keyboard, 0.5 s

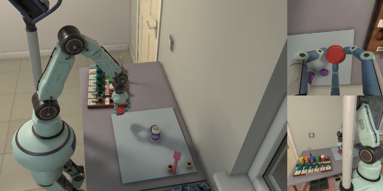R -90 1223 1210, 1 100 -1, 40 0 92, 46, tips 0 -30 145, 28 16 146, -26 16 146. Base. Camera 1344, 3 67 74, 100 -4 0

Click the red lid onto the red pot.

> a30 r21 w112 q16 x15
